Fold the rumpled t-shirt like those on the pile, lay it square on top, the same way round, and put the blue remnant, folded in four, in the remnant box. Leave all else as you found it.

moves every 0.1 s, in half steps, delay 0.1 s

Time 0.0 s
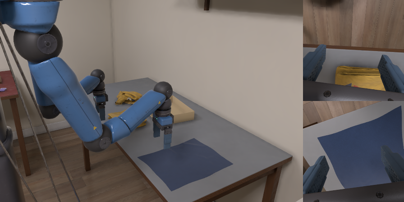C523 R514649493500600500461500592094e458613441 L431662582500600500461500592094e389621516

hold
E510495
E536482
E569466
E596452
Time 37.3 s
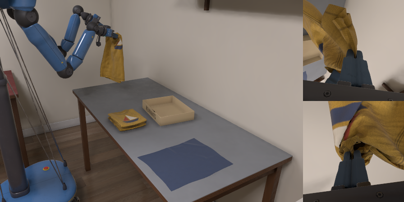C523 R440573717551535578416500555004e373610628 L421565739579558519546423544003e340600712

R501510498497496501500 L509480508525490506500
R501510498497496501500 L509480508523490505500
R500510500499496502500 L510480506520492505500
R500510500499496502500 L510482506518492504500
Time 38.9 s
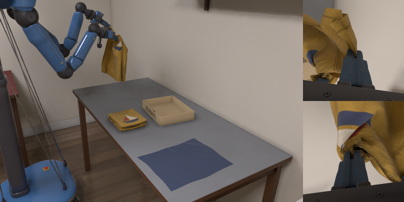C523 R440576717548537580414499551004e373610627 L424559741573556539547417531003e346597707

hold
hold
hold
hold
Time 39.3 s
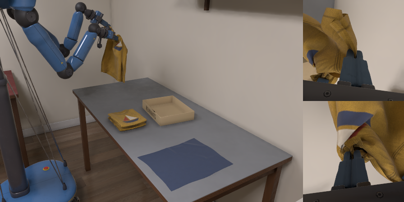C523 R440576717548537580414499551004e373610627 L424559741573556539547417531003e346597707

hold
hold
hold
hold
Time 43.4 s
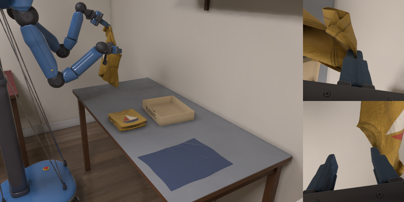C523 R442596694519524595402500520060e366617607 L424559741573556539547417531003e346597707

R508552484511476497500
R506554490511478497500
R506556499510478499500
R505558508507478500500
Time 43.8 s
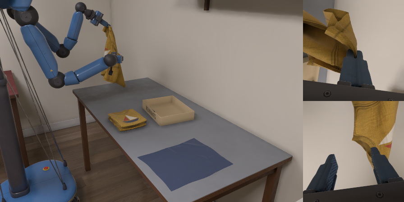C523 R444608692502515599400500502060e370616606 L424559741573556539547417531003e346597707

R504558512504480500500
R502556515504480500500
R504554517504482500500
R504552517504484500500
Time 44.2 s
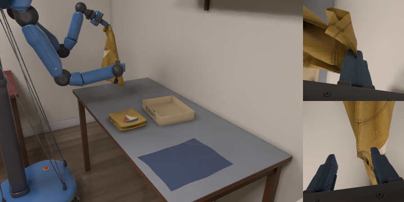C523 R445621695487511599401500487060e378613609 L424559741573556539547417531003e346597707

R503540511504488500500
R501518506
R500502500500498500500
R498498499
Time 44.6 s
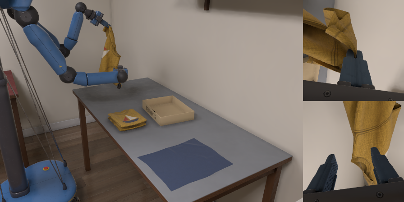C523 R445626697481508598402500481060e382611611 L425559741573556539547417531003e346597707

hold
hold
hold
hold
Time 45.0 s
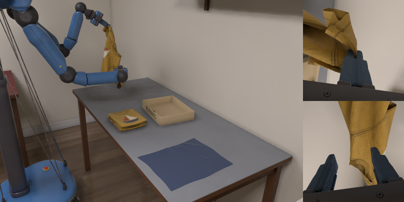C523 R445626697481509598402500481060e382611611 L424559741573556539547417531003e346597707

hold
hold
hold
hold
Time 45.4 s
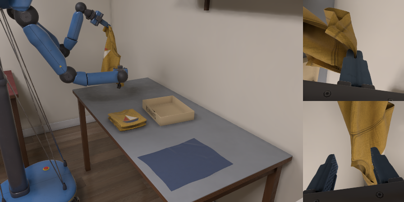C523 R445626697481509598402500481060e382611611 L424559741573556539547417531003e346597707

hold
hold
hold
hold
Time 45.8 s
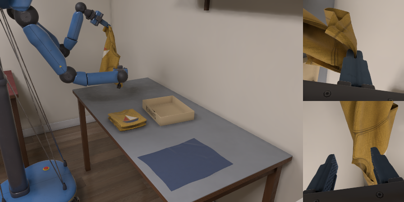C523 R445626697481509598402500481060e382611611 L424559741573556539547417531003e346597707

hold
hold
hold
hold
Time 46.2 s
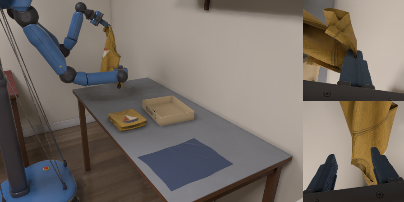C523 R445626697481509598402500481060e382611611 L424559741573556539547417531003e346597707

hold
hold
hold
hold
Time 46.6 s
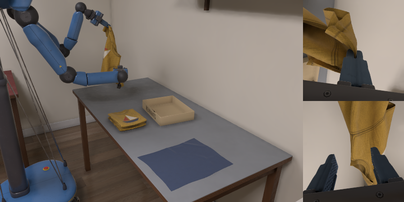C523 R445626697481509598402500481060e382611611 L424559741573556539547417531003e346597707

hold
hold
hold
hold
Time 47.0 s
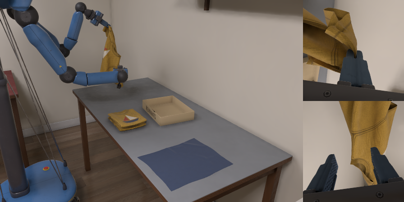C523 R445626697481509598402500481060e382611611 L424559741573556539547417531003e346597707

hold
hold
hold
hold
hold
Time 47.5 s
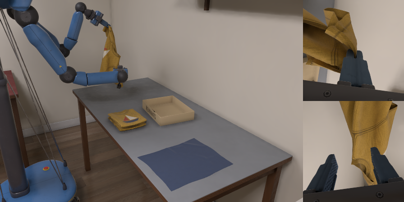C523 R445626697481509598402500481060e382611611 L424559741573556539547417531003e346597707

hold
hold
hold
hold
R495506520494496499500
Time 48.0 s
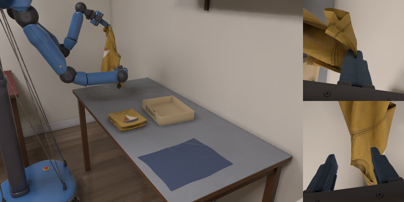C523 R445626697481509598402500481060e382611611 L424559741573556539547417531003e346597707

R488514542490492496500
R486518553488488497500
R485518554486488496500
R484518556484486495500
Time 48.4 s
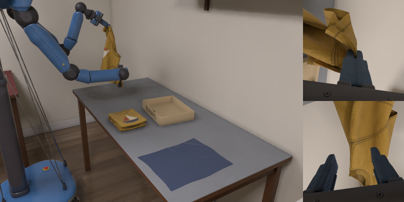C523 R442630708473518595404500473060e387607617 L424559741573556539547417531003e346597707

R483520558484486495500
R480520558486488496500
R479520557490490496500
R480518556494494499500
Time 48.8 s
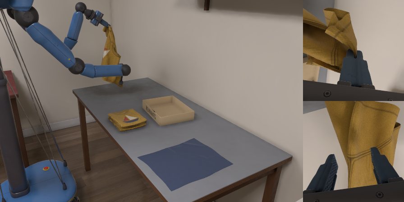C523 R438635721465528589407500463060e393600627 L424559741573556539547417531003e346597707

R480518551494496499500
R481516547
R481514542497498498500
R488510523
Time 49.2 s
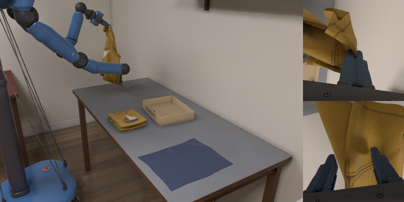C523 R434639732463531588408500461060e395593635 L424559741573556539547417531003e346597707

R496502507
hold
R501498498
hold
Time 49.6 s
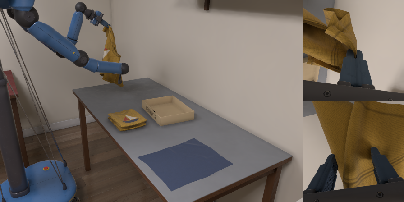C523 R433639733463531587408500461060e396593636 L424559741573556539547417531003e346597707

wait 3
R500498500500500500460
R500498500500500500460
R500500500500500500460
R498500499
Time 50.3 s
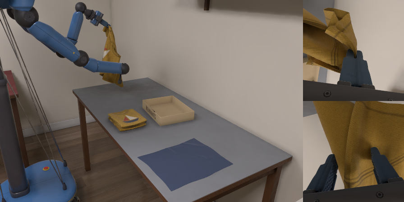C523 R433639733463532587408500461055e396593636 L424559741573556539547417531003e346597707

R498498499500500500460
R500500500500500500490
R500500500500500500490
R500498500500500500490
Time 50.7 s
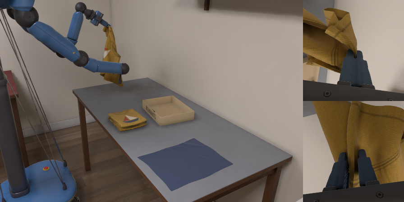C523 R433639733463531587408500461020e396593636 L424559741573556539547417531003e346597707

R498498499500500500490
R498498499500500500490
R500500500500500500490
R500500500500500500494
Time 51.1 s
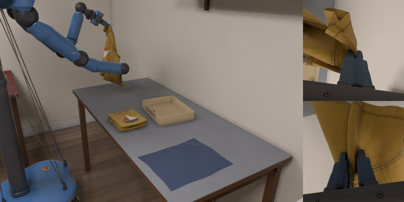C523 R433639733463532587408500461010e396593636 L424559741573556539547417531003e346597707

R500500500500500500495
hold
hold
hold
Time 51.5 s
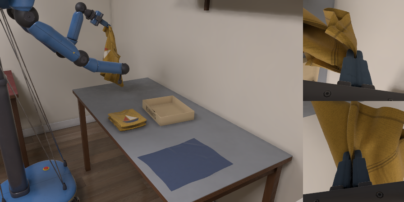C523 R433639733463531587408500461007e396593636 L424559741573556539547417531003e346597707

hold
hold
hold
hold
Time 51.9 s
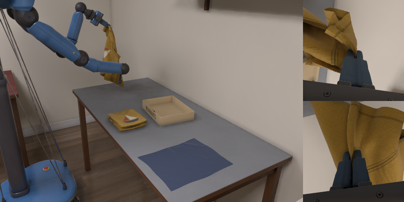C523 R433639733463531587408500461007e396593636 L424559741573556539547417531003e346597707

hold
hold
hold
hold
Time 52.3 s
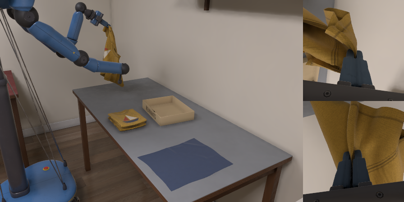C523 R433639733463531587408500461007e396593636 L424559741573556539547417531003e346597707

hold
hold
hold
hold
R500496496501500498500
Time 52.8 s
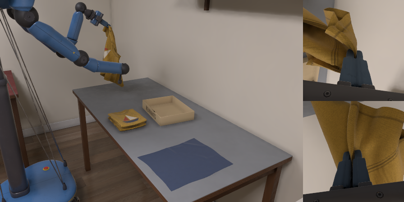C523 R433639733463532587408500461007e396593636 L424559741573556539547417531003e346597707

R507488485499504490500 L496502502
R514480473498508485500 L494506506
R517474466497510482500 L493508507
R516470463496510479500 L493510507
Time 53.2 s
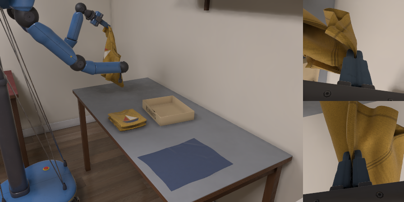C523 R436635728471536588406509466007e390601629 L424560743573556539547417531003e345598707

R517468461498510477500 L492510509
R520468460499512476500 L492510509
R521468459497512475500 L492510509
R522466457497512475500 L491510511
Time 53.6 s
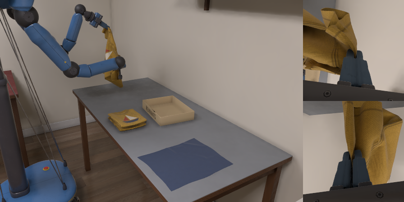C523 R441629718486543589407526473007e382608622 L422563745573556539547417531003e342599708

R524462454497514475500 L490508513502500501500
R524462454496514472500 L490506513
R522460457496514472500 L489506514
R521458459496514472500 L487508513502500501500
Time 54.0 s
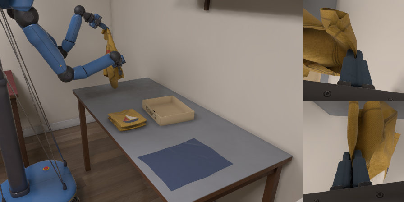C523 R446620708506546588412544482007e377612616 L420565748573556540547417530003e340601709

R517458466492512471500 L487508513
R512456472486512473500 L489506514
R508454479484512476500 L488506516502498501500
R506452483482512475500 L488506516
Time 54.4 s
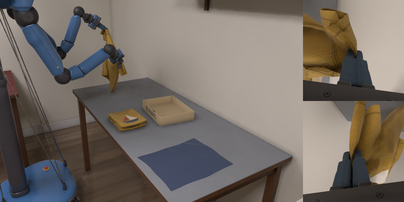C523 R449610701524551582421560485007e374614614 L417567751572556540548417530003e338602710

R505450484482514475500 L486506515
R502450485482514475500 L487506513
R502452485481512477500 L487506513501500503500
R504452486483512478500 L489506514
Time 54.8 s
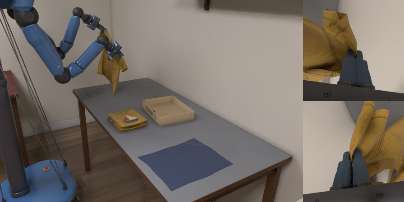C523 R450599698542556571432572483007e373613617 L415568754571557541548418530003e336603712

R504452486484512476500 L489506514
R502452485483510478500 L490506513502498501500
R501448487484510481500 L490506513
R502444489484512483500 L488506512
